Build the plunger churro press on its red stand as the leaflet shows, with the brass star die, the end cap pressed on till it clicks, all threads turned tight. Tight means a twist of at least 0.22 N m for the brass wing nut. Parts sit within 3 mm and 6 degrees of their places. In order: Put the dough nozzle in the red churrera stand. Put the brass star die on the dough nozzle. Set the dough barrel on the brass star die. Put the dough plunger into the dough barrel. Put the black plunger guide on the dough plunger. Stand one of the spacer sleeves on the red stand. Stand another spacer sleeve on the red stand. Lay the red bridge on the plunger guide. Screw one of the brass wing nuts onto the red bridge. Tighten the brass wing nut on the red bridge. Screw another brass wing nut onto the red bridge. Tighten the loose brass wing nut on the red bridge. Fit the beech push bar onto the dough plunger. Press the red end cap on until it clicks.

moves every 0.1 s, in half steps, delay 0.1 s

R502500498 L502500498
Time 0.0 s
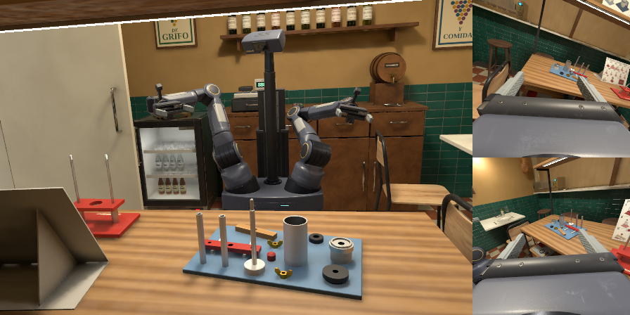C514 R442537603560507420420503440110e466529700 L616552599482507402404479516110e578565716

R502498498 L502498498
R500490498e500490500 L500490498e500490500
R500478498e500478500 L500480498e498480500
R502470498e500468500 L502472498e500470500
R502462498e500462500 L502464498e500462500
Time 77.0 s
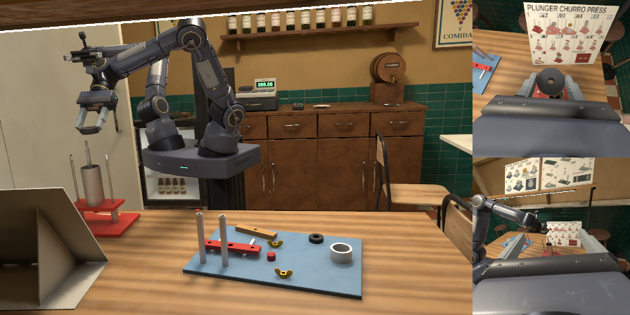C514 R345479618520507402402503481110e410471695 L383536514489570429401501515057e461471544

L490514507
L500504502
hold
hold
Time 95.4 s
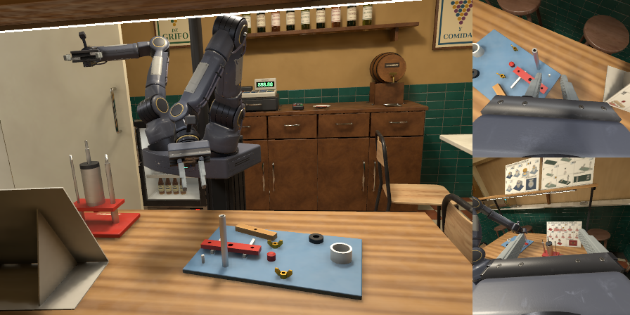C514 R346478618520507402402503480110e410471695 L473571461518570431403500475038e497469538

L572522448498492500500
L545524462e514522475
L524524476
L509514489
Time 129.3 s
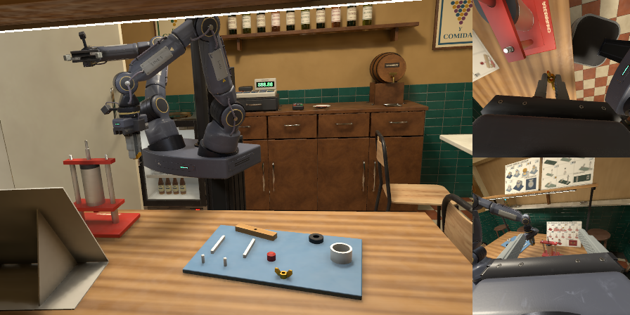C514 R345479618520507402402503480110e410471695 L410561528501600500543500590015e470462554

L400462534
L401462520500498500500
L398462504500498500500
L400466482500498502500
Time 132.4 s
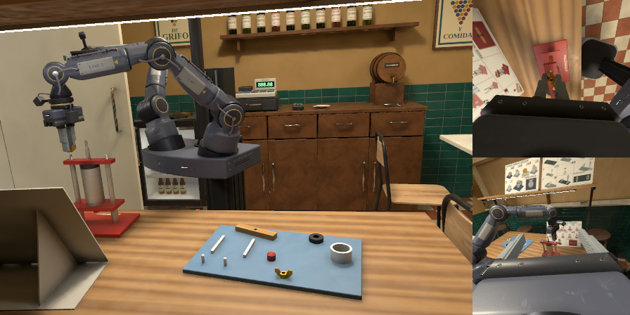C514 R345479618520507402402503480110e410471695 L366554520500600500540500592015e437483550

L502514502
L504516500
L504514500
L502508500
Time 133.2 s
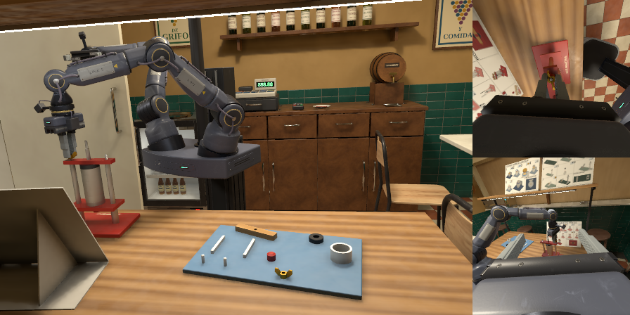C514 R345479618520507402402503480110e410471695 L365558520500600500540500592015e436484550

L504500502498590500500
L504500502500608500500
L504500502500608500500
L502500502500608500500
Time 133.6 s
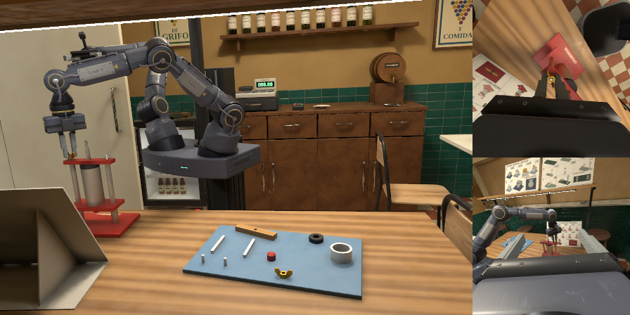C514 R345479618520507402402503480110e410471695 L365558520500600499591501542015e439485546

L502500502500610500500
L502500502500610500500
L502500502500612500500
L502500502500610498500
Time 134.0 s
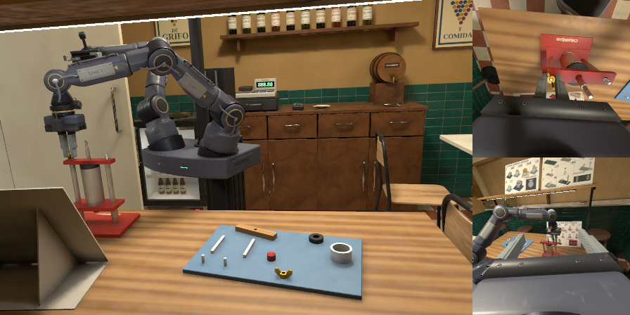C514 R345479618520507402402503480110e410471695 L365558520499600499593500463015e440486542

L502500502500608498500
L502500502500608500500e506516477
L502500502500610500500
L502500502500610500500
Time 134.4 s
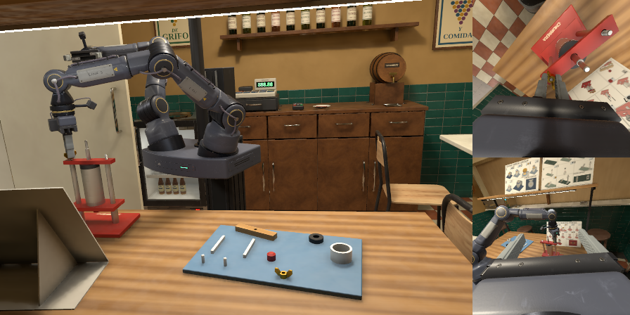C514 R345479618520507402402503480110e410471695 L366558520500600499537500407015e442489538

L502500502500608500500
L502500502500608498500
L502500502500608498500
L502500502500610500500
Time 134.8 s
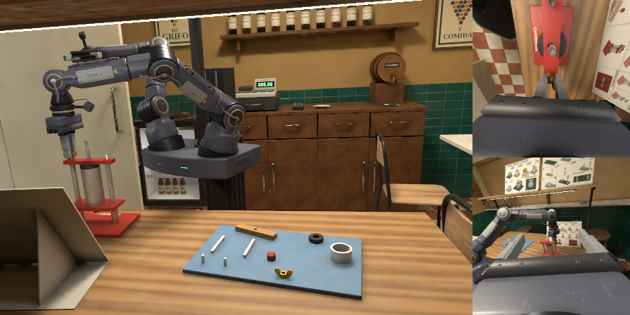C514 R345479618520507402402503480110e410471695 L366558520500600500458500409015e442491535

L502500502500608500500
L502500502500610500500e505516482
L502500502500610500500
L502500502500608500500
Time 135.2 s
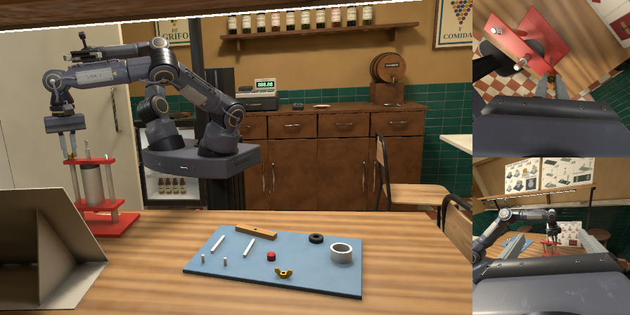C514 R345479618520507402402503480110e410471695 L365558520500600499406500467015e443494532

L502500502500610500500
L502500502500608500500
L502500502500608500500
L502500502500610500500e501520486
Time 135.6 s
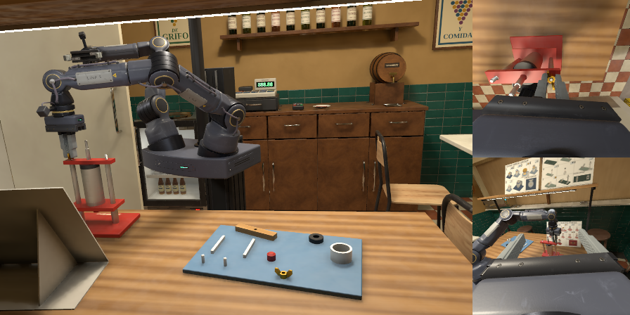C514 R345479618520507402402503480110e410471695 L365558520499600500412500547015e444496530

L502500502500600498535
L502500502500564500500
L502500502500524500500
hold
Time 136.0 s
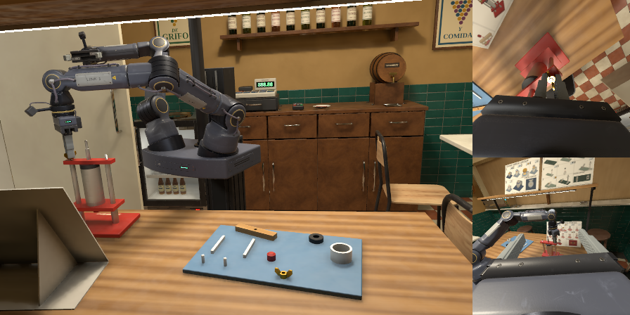C514 R345479618520507402402503480110e410471695 L365558520500600500443500582023e444499528

hold
L504498500
L504498500500492500500
L504498500500454500500
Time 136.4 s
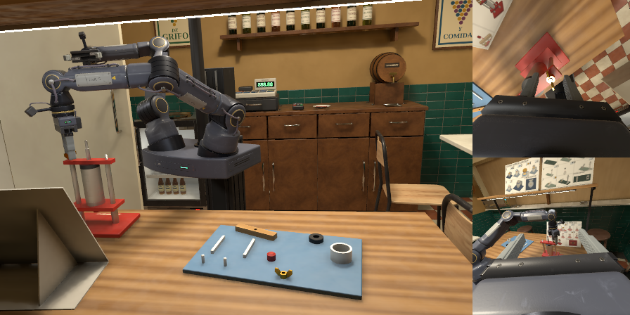C514 R345479618520507402402503480110e410471695 L365559520500600500442500581050e444499528

L502498502500412502500
L502498502500392502500
L504498500500386500500
L504498500500386500500e497490508
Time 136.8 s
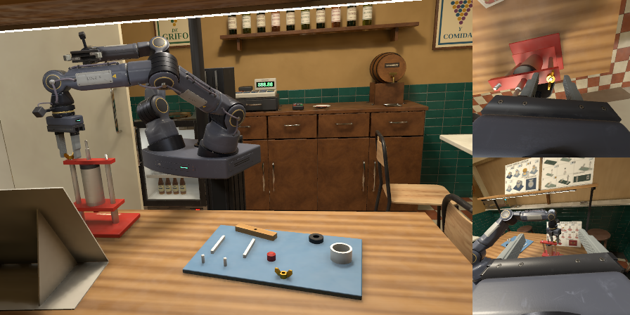C514 R345479618520507402402503480110e410471695 L366559520500600500403500522050e443496530

L502498500500384500500
L502498500500388502500
L504498500500388502500
L504498502500388500500
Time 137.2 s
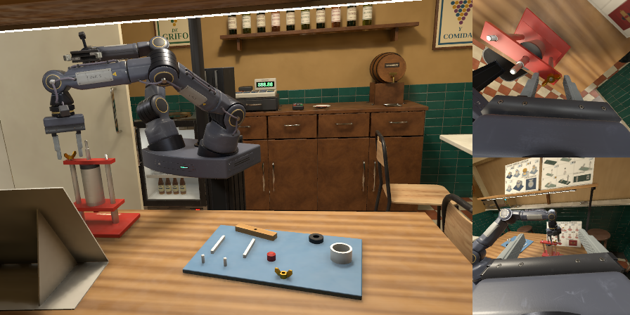C514 R345479618520507402402503480110e410471695 L365559520499600500419499441050e443493533

L502498502500388500500
L502498500500388500500e497494510
L504498500500388500500
L504498500500388502500
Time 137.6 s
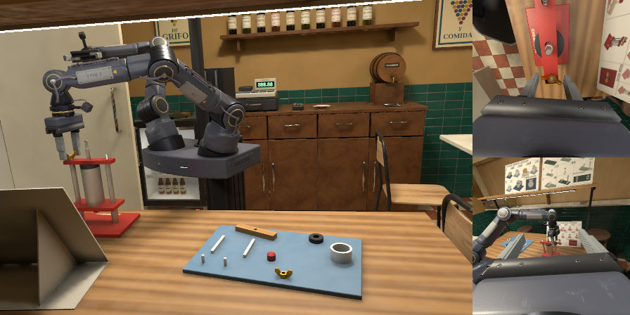C514 R345479618520507402402503480110e410471695 L366559520500600500490500401050e442491536

L502498502500390502500
L504498502500386500500
L502498500500388500500
L502498500500388502500
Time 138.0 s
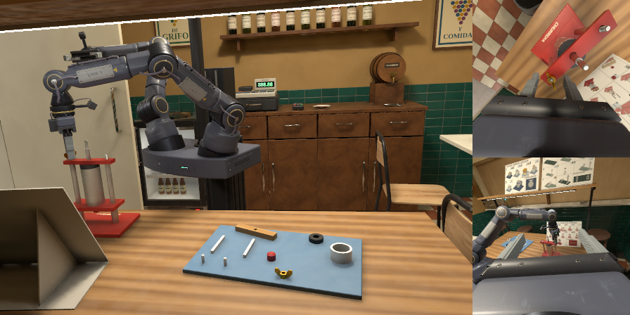C514 R345479618520507402402503480110e410471695 L365558520500600499566499425050e441488540

L504500500500388502500
L504498502500388500500
L502498500500386500500e495496512
L502498502500388502500
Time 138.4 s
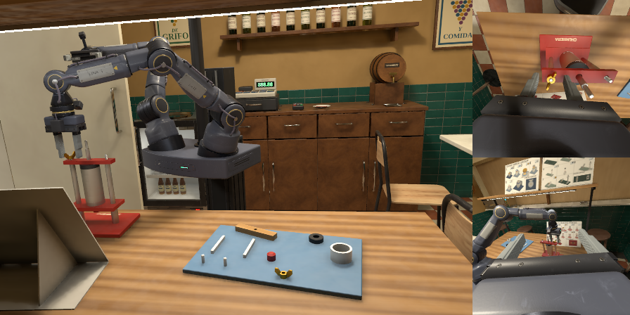C514 R345479618520507402402503480110e410471695 L365558520500600499600500499050e439486543

L504500500500386502500
L504498500500388502500
L502498502500386500500
L502498502500388500500
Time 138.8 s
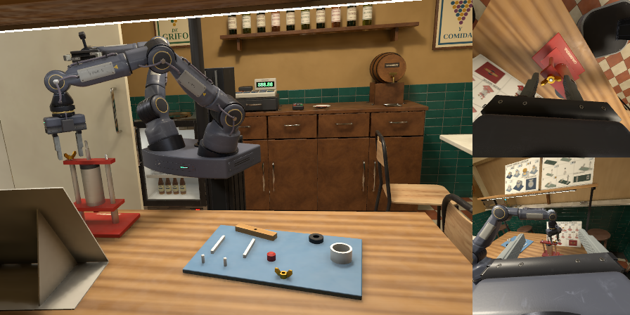C514 R345479618520507402402503480110e410471695 L366559520500600500567500574050e438484547

L502498500500388502500
L504498500500388502500
L504498500500394500500
L502498502500434500500
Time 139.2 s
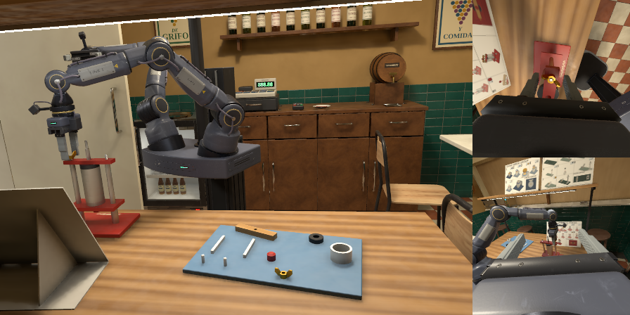C514 R345479618520507402402503480110e410471695 L365559520500600500493500600050e435483552

hold
hold
L504498500500500500460
L504498500500500500460
L504498502500500500460
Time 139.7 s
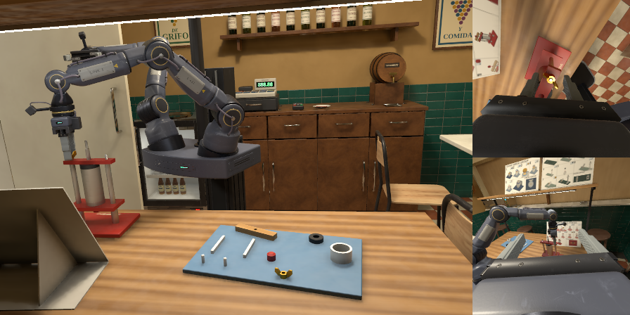C514 R345479618520507402402503480110e410471695 L365558520500600500481500598050e435483553

L502498502500502500460
L502498502500502500470
hold
hold
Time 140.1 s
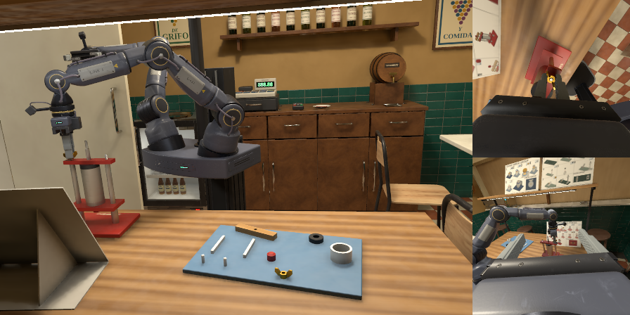C514 R345479618520507402402503480110e410471695 L366558520500600500482500598015e435483553

hold
hold
hold
L502500502500546502500
L502500502500592500500
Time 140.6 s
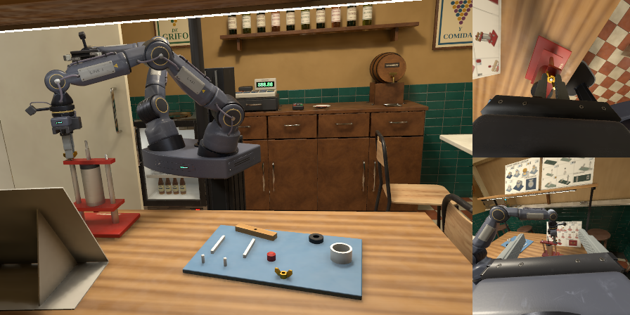C514 R345479618520507402402503480110e410471695 L366558520500600500486500599015e436483552

L502500502500610500500e512506475
L502500502500614500500
L502500502502612500500
L502500502502612500500
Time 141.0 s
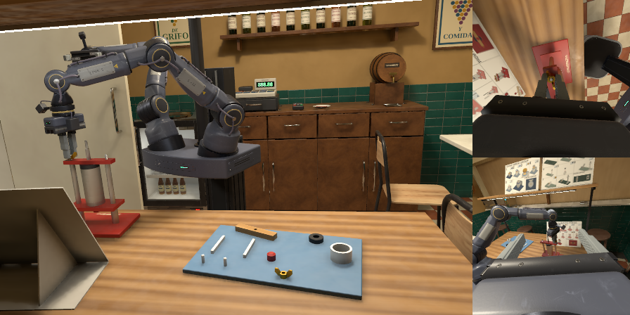C514 R345479618520507402402503480110e410471695 L366558520500600499562501579015e438484547

L502500502500612500500
L502500502500614500500
L502500504502614500500
L502500504502612500500
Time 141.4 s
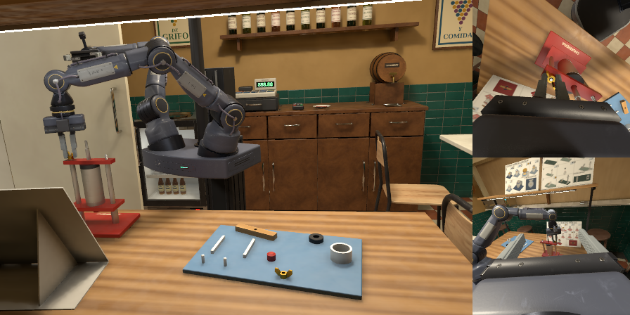C514 R345479618520507402402503480110e410471695 L365559520500600499600500508015e439486543

L502500504500614500500e508514475
L502500504500614500500
L504500504500610498500
L504500502500614498500
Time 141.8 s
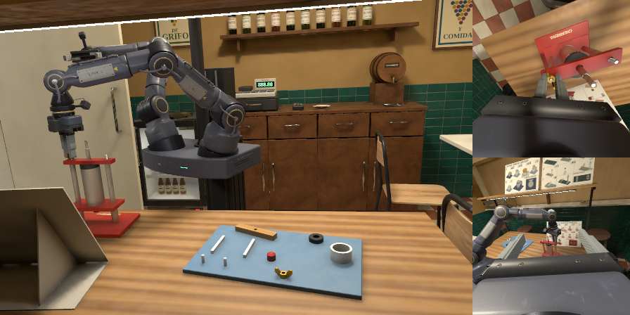C514 R345479618520507402402503480110e410471695 L365559520499600499573500431015e441488539

L504500502500612498500
L504500502500614498500
L504500502500612500500
L504500502500612500500
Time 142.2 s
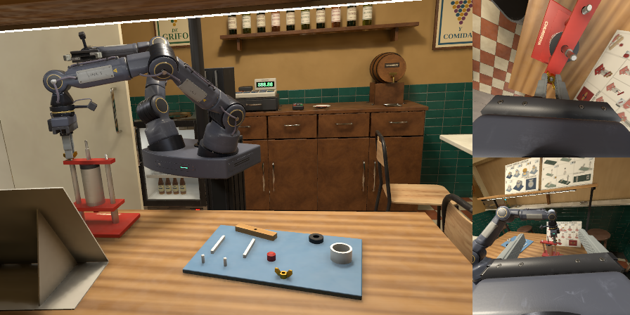C514 R345479618520507402402503480110e410471695 L365559520500600499497499400015e442490536

L504500502500610498500
L504500502500610498500e503520482
L504500502500612500500
L504500502500614500500
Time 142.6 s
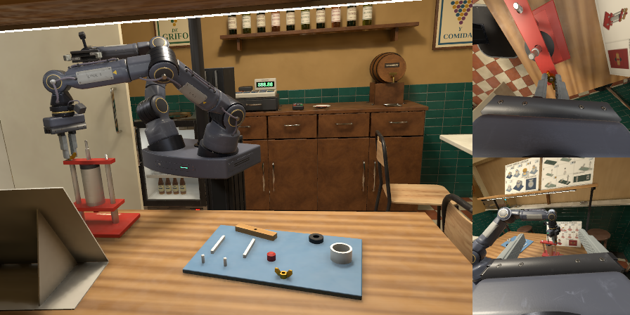C514 R345479618520507402402503480110e410471695 L365559520500600499425499433015e443493532

L504500502500612498500
L502500502500612498500
L502500502500612500500
L502500502502612500500
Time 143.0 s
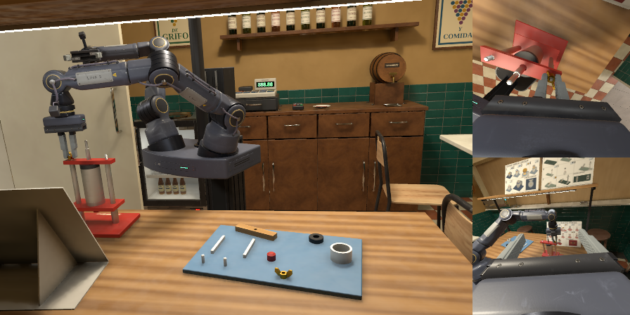C514 R345479618520507402402503480110e410471695 L365559520500600499401500510015e443496530

L502500502500614500500e501520484
L502500502500604500535
L502500502500566500500
L502500502500524500500
